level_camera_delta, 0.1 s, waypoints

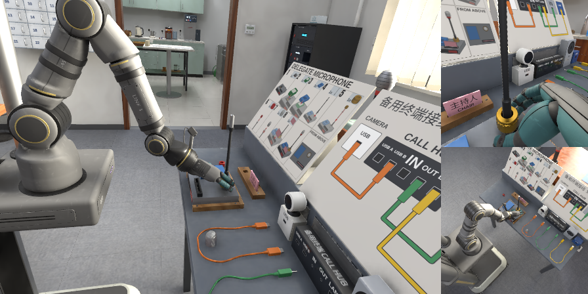R 40 407 643, 49 72 50, 71 1 -70, 41, tips 13 12 105, 20 66 105, 5 66 105. Base. Camera 1266, 3 42 91, 100 -8 0

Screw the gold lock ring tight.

R502501496501421501499t500499499i500500500m500501500 B501501500
